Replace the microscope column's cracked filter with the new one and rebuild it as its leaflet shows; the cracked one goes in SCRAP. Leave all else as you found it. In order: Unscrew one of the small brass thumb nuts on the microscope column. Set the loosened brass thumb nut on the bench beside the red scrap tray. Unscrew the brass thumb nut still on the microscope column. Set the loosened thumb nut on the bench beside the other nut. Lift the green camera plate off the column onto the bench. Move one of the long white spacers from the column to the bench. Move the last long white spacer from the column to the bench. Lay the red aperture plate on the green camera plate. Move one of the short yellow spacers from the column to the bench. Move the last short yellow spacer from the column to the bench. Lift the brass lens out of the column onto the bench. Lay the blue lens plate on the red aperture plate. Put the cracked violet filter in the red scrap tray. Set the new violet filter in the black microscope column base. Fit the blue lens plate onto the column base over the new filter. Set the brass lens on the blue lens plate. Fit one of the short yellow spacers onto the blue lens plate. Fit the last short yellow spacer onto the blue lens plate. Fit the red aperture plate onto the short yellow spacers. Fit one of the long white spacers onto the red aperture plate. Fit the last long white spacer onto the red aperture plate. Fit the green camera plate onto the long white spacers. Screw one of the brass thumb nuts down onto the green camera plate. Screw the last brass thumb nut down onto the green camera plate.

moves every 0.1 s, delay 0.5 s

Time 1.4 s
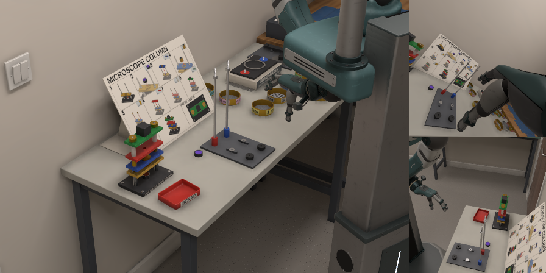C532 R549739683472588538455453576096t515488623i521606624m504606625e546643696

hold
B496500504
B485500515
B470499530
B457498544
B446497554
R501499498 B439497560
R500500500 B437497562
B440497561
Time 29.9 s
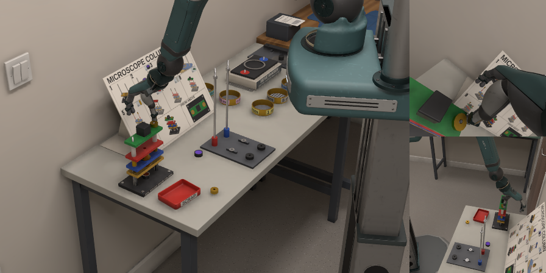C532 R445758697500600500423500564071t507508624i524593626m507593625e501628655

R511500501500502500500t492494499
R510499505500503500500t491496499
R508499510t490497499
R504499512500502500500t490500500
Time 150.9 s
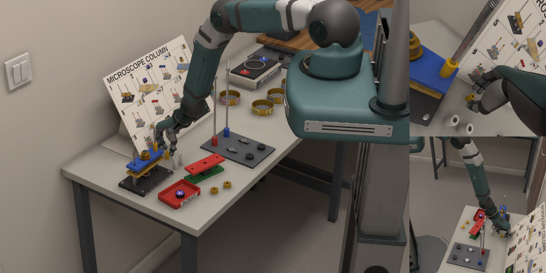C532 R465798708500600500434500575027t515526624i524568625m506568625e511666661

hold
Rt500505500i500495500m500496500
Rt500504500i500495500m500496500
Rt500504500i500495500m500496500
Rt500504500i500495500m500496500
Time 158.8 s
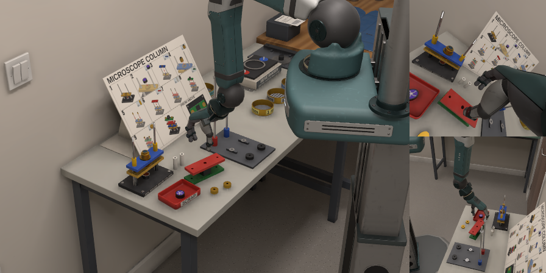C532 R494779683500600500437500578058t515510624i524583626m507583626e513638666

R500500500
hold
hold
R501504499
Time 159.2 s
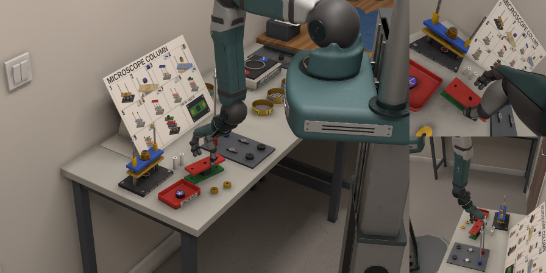C532 R495788684500600500438500578058t515510624i524583626m507583626e514647667

R501508499
R501511499
R501510500
R501506499500499499500
R500502500
R500500500500500500500
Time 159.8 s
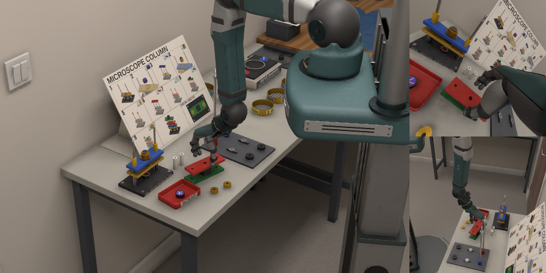C532 R496789684500600500438500578058t515510624i524583626m507583626e514649667

hold
Rt500506500i500495500m500494500
hold
Rt500506500i500495500m500494500
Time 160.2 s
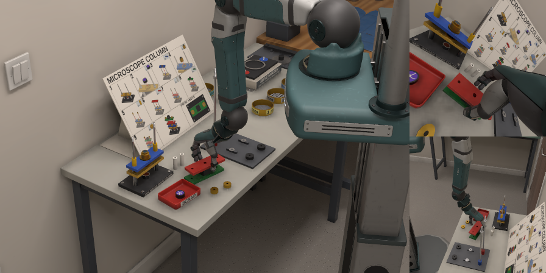C532 R496792684501600500437500578058t515510624i524583626m507583626e514652666

Rt500504500i500495500m500494500
Rt500504500i500495500m500494500
Rt500504500i500495500m500494500
Rt499499500i500494500m500500499
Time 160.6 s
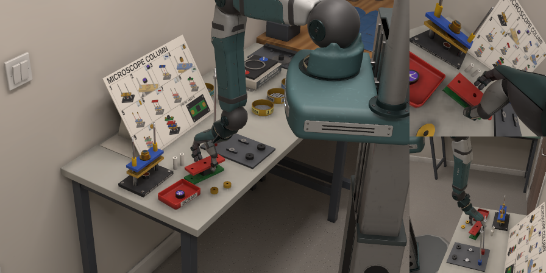C532 R496792684501600500438500578053t515513624i524581626m507580626e514652667

Rt499500500i500499500m500498499
Rt500507499i500497499m500495498
Rt501515498i499495499m499492499
R500498500t502519496i499493498m499491497
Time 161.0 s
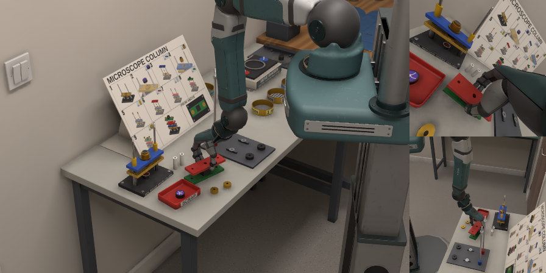C532 R496792684501600500438500578042t516517624i524574626m507573626e514652666

R499489500
R498476500t501518496i499491498m500490497
R495461500500499500500t501518497
R491450499500498500500
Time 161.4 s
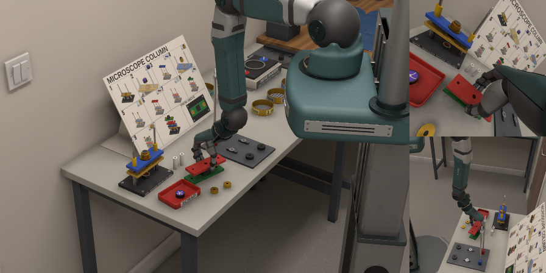C532 R496792684501600500438500578041t515517624i524573625m507572625e514652666

R484446497500496500500
R477448496500495500500
R469453496500494500500
R462458495500493500500
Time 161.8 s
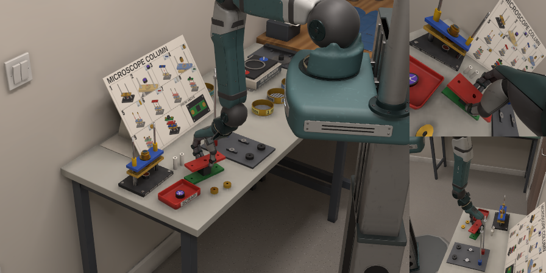C532 R495784684500600500437500578039t516518624i523573625m507572625e513643666

R456463494500492500500
R452468492499492500500
R449473492499492500500
R448480492500492500500
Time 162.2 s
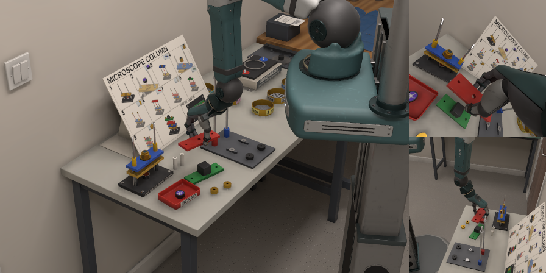C532 R486763682500600501432500574039t516518624i523572625m507572625e511622661

R451491493500492501500
R458504493500494501500
R473516495500496500500
R487521497
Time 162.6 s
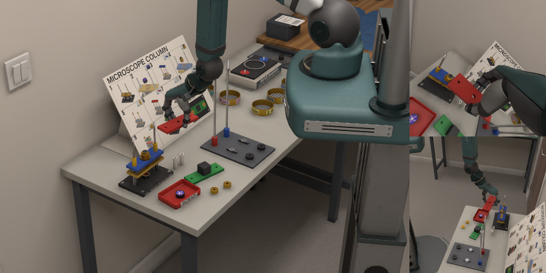C532 R470750680500600500425500566039t516518624i523572625m507572625e507611651

R496515498
R499506499
hold
hold
